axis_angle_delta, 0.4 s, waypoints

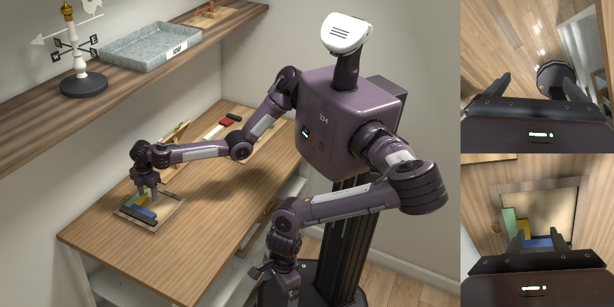R 600 -368 67, 0 0 -100, -55 84 0, 53. L 424 286 174, 0 0 -100, 0 -100 0, 110. Base. Camera 845 831 1152, -36 -72 -60, -89 45 0

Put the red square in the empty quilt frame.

right position: -11.3 1.9 -0.1; rotation: 0.19 0.75 -0.64 0.4; gripper: 6.7
left position: -0.1 0.1 0.0; rotation: 0.06 -0.99 0.10 0.1
base: 0.0 0.0 0.0
